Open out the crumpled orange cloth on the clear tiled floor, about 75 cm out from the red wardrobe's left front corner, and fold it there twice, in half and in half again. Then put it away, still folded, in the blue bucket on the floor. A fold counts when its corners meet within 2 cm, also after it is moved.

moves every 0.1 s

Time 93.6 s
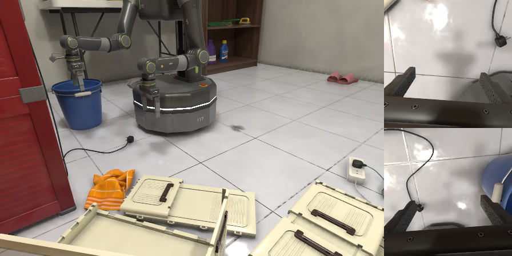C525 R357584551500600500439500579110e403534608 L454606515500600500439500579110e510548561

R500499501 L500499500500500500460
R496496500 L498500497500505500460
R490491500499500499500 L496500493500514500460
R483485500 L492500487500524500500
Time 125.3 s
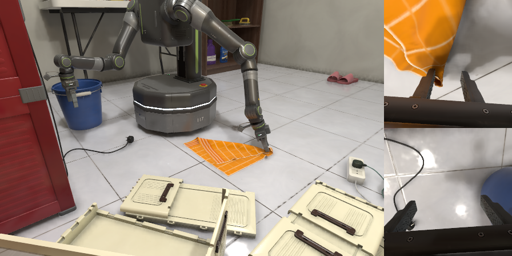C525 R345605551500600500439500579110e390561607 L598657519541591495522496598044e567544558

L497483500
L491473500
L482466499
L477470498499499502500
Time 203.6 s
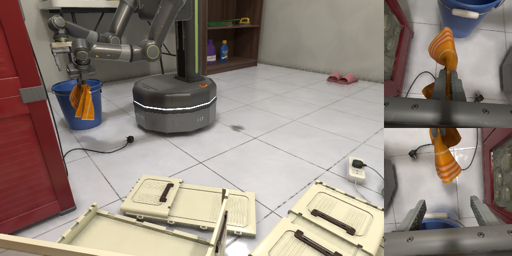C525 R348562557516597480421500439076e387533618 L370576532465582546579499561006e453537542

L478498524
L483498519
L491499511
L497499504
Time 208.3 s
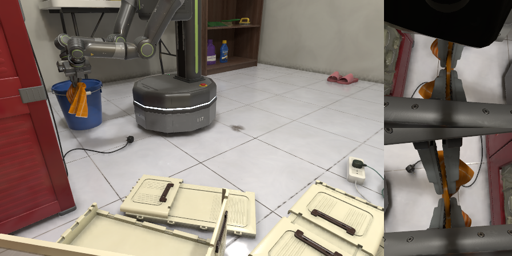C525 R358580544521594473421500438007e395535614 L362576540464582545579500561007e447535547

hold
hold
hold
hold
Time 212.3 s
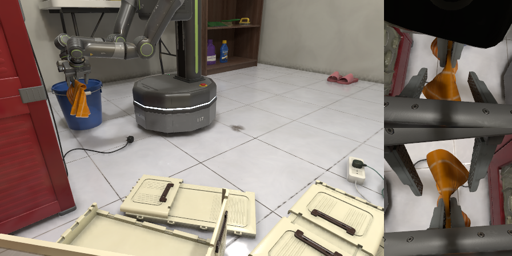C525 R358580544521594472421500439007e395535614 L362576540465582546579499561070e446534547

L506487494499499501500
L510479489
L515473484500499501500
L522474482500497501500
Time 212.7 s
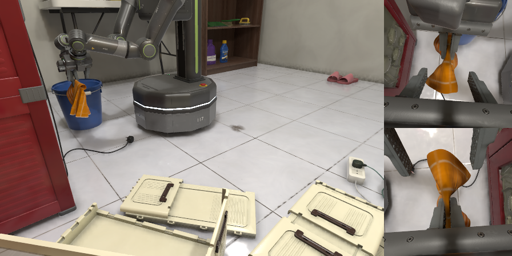C525 R358580544521594472421500439007e395535614 L366568535464582545578501562070e449536545

L532482483501492501500
L540491485501489500500
L544498486501488499500
L546503487501488499500
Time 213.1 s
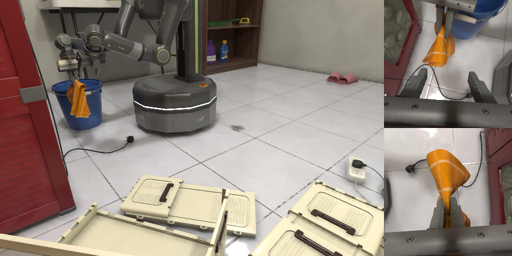C525 R358580544521594472421500439007e395535614 L382563528457581539568501573070e464542543

L547505488501486499500
L547505488501485500500
L546504488500485500500
L539503490500487500500
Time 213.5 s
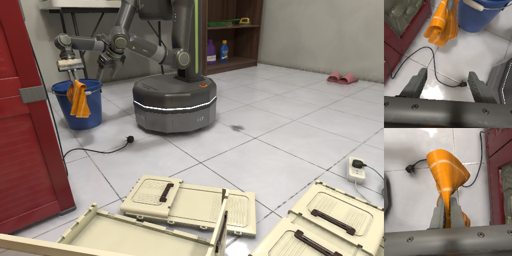C525 R358580544521594473421500439007e395535614 L403565522450581529550500586070e487547544

L529502493500490500500
L518501496500494500500
L508501499
hold
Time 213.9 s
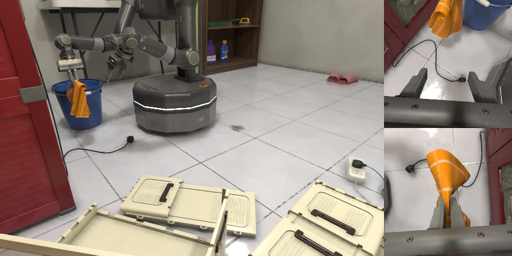C525 R358580544521594473421500439007e395535614 L412566520447581524541500591070e498548544

hold
hold
hold
R499487503500500502500
R498474505500500503500 L500499500
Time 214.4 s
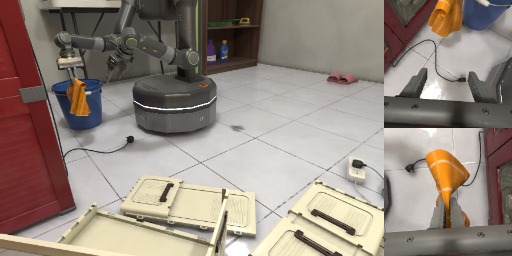C525 R358577545519594472421498439007e395535614 L412566520447581524541500591070e498548544

R497464507499500504500
R496458510498501506500
R493457515496502507500
R489460521496502507500
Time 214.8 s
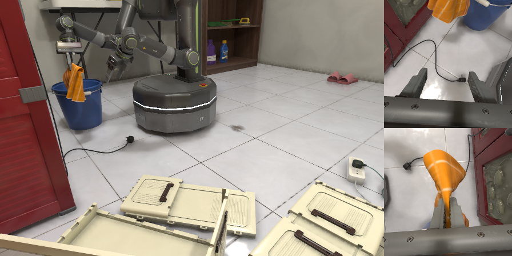C525 R355559550510594468420488441007e397536615 L412566520447581524541500591070e498548544

R485467528496502508500
R482474532496502509500
R480482536497502509500
R478488539498502508500
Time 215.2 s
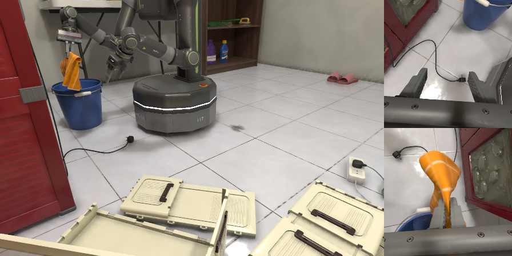C525 R347549565496593463421475444007e392539625 L412566520447581524541500591070e498548544

R477493540500501507500
R477496540502500506500
R477499540504500504500
R476501540505500503500
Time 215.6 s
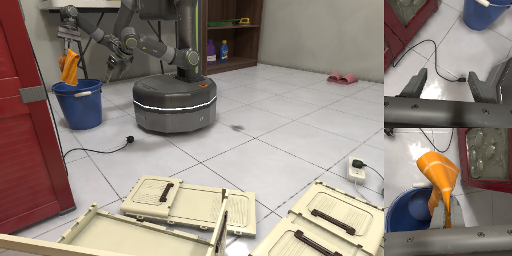C525 R336548583489594467423471444007e383539642 L412566520447581524541500591070e498548544

R476501540506500502500
R477501540507500501500
R477502540508500500500
R477502539508501500500
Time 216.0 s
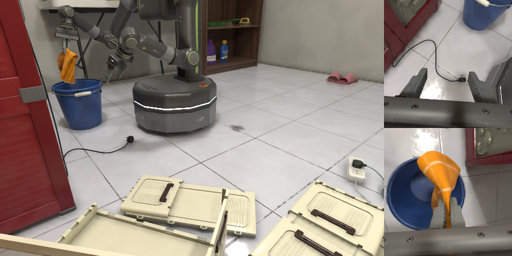C525 R327548598488596476423476441007e373535658 L412566520447581524541500591070e498548544

R481500532506501499500
R486499524504500499500
R492499513503500500500
hold
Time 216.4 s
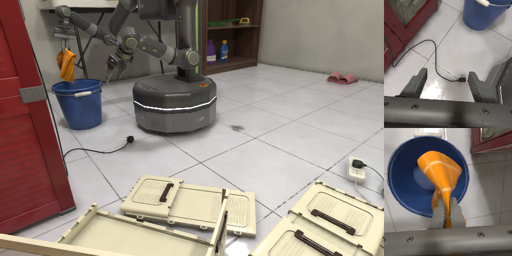C525 R320549609489598484422482440007e368530666 L412566520447581524541500591070e498548544

R501499500
hold
hold
hold
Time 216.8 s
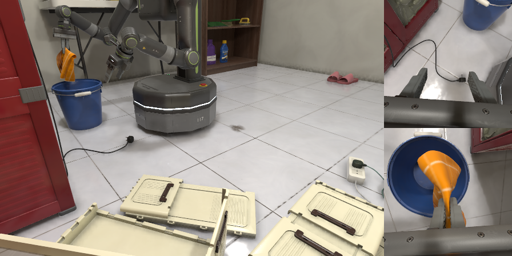C525 R321549609489598484422482440007e368530666 L412566520447581524541500591070e498548544

hold
R501499499
hold
hold
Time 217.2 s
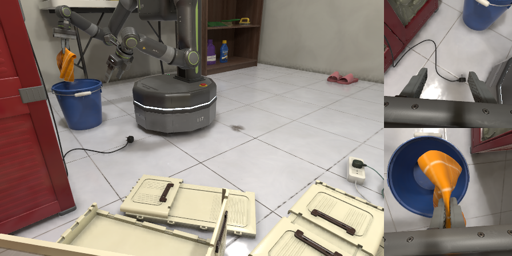C525 R321549608489598484422482440007e368530666 L412566520447581524541500591070e498548544

hold
hold
hold
hold
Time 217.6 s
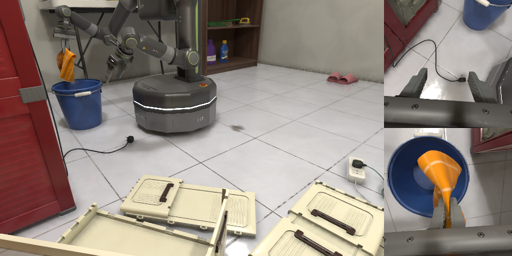C525 R321549608489598484422482440007e368530666 L412566520447581524541500591070e498548544

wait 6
R500501500 L500501500
R500507500e499508500 L500508500e499509500
R501516500e499517500 L501516500e499518500
R501521500e500522500 L501521500e499522500
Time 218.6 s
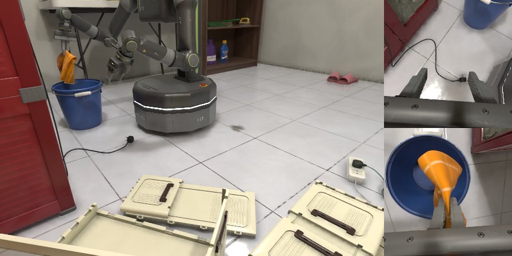C525 R321553608489598484422482440007e368534666 L412570520447581524541500591070e498551544

R501520500e500521500 L500521500e499521500
R500516500e498519500 L500517500e499520499
R500509500e498512500 L501509500e499513499
L501502500
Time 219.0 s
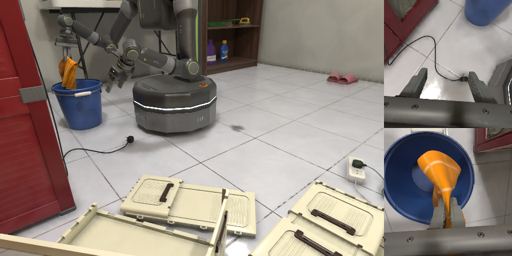C525 R321560608489598484422482440007e368542666 L412577520447581524541500591070e498559544

hold
hold
hold
hold
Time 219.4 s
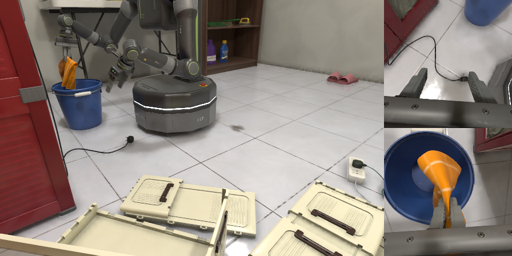C525 R321560608489598484422482440007e368542665 L412577520447581524541500591070e498559544

hold
hold
hold
hold
R503511499502495499500
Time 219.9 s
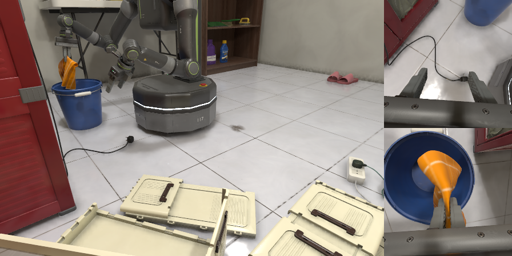C525 R321560608489598484422482440007e368542665 L412577520447581524541500591070e498559544

R504524497504489498500
R505535496506486497500
R505540496507485497500
R503542496506488498500
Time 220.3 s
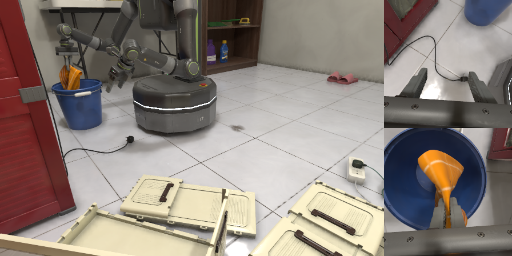C525 R322575607496599491434491425007e373546659 L412577520447581524541500591070e498559544

R501540496504492499500
R500539496503494500500
R499539496503494500500
R498539496502495501500
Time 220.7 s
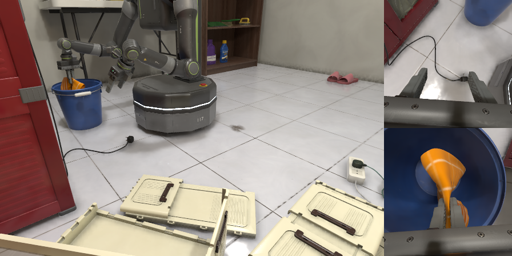C525 R322593605499600496443496418007e379550653 L412577520447581524541500591070e498559544

R498538497502497501500
R499538498
R500537498502499500500
R503532502503500499500
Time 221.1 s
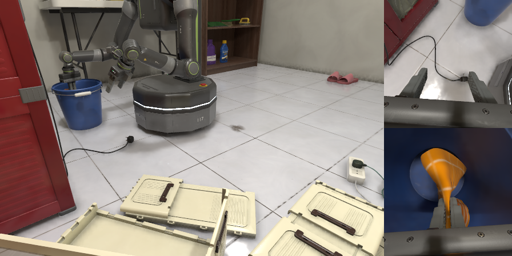C525 R322611604499600499445498416007e381551648 L412577520447581524541500591070e498559544

R506526506504501497500
R509520511505501496500
R510516514505502495500
R512515516505502495500
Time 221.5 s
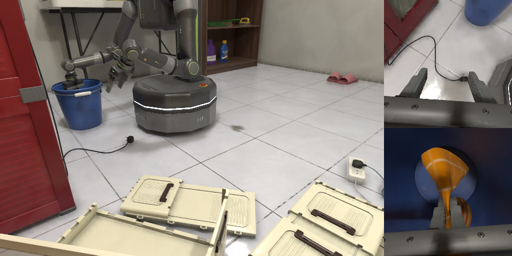C525 R325620607503600505444506418007e381551646 L412577520447581524541500591070e498559544

R512515515505502495500
R512516514505503494500
R511516513506504494500
R510517512506504495500
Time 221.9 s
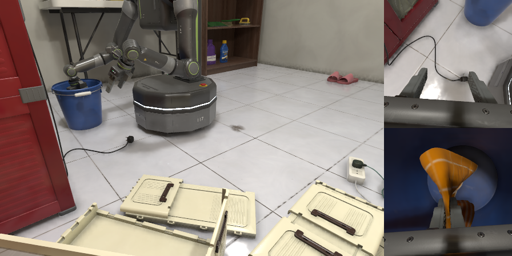C525 R330628614513598513441518422007e380550645 L412577520447581524541500591070e498559544

R510518510505503497500
R508518508504503498500
R508517508503503498500
R507517507503502498500
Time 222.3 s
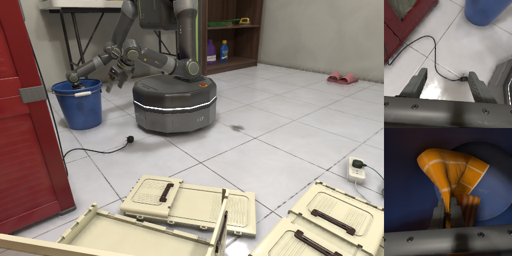C525 R334637618518597518438526426007e379549642 L412577520447581524541500591070e498559544

R506517506503502499500
R505516505502502500500
R505514505502502500500
R503508503
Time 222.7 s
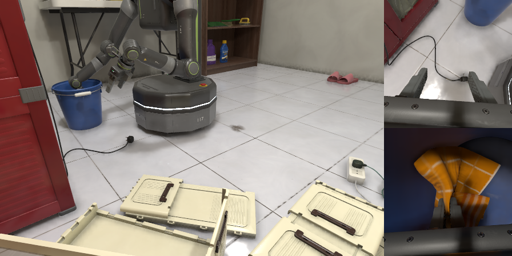C525 R336644621520596521436529429007e375546637 L412577520447581524541500591070e498559544

hold
hold
hold
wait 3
R501498501
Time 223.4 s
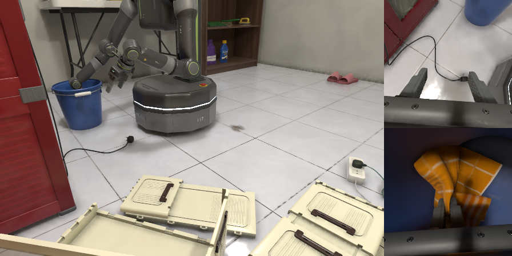C525 R336645621520596521436529429007e374545636 L412577520447581524541500591070e498559544

hold
hold
hold
hold
R497492497497499503500
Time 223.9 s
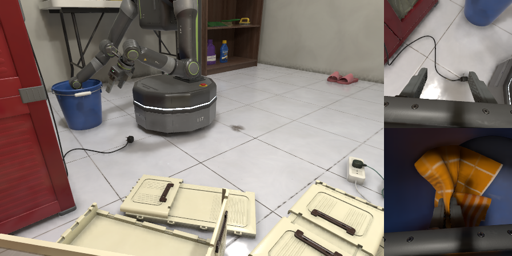C525 R336645621520596521436529429007e375545636 L412577520447581524541500591070e498559544

R495485493493498506500
R495481493491498507500
R494480491491498508500
R494480491491497508500
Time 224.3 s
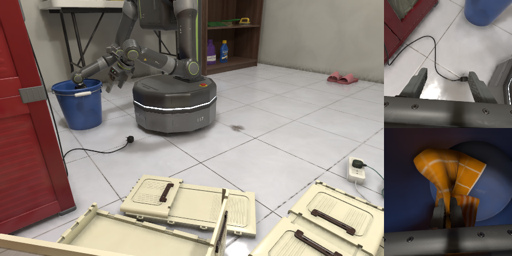C525 R334637617509599510436513424007e385553648 L412577520447581524541500591070e498559544

R494480491490497508500
R494481490490497508500
R493481490490498508500
R491482489491500509500
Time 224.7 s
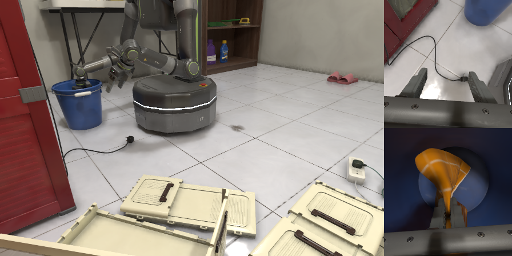C525 R331630614498600498439497421007e391555655 L412577520447581524541500591070e498559544

R490484488492503509500
R489487486493507508500
R487489486494511507500
R487490485494513507500
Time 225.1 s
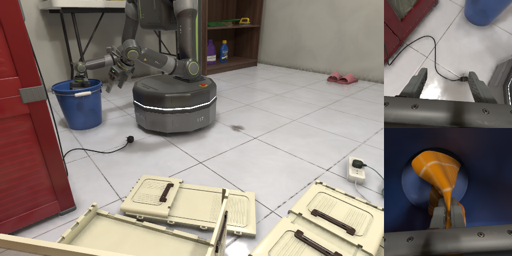C525 R326623608484598487433479429007e393556657 L412577520447581524541500591070e498559544

R487490484495513508500
R486490485495513508500
R486489486495514507500
R485487489495515505500
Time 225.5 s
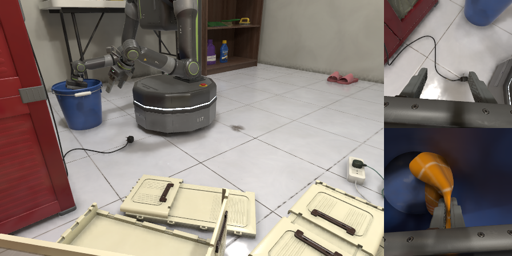C525 R321620602472595484424468443007e394557653 L412577520447581524541500591070e498559544

R485486491496516502500
R487486494497516499500
R489486496497515498500
R494491499498509499500
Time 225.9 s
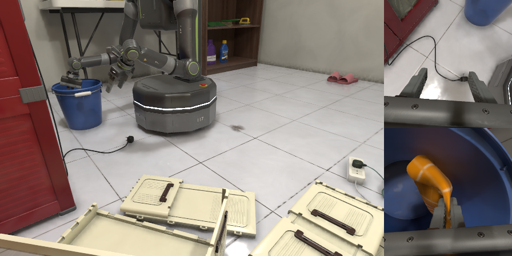C525 R314613598467593486413464467007e390555650 L412577520447581524541500591070e498559544

R498496500
hold
hold
hold
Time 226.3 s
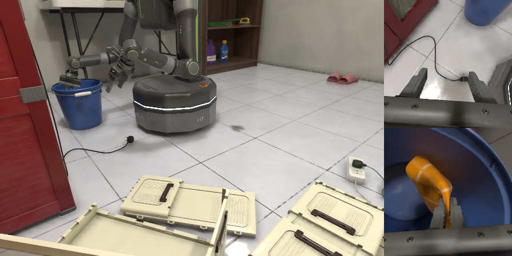C525 R313612598467593487412464469007e389555650 L412577520447581524541500591070e498559544

hold
R500500500
hold
hold
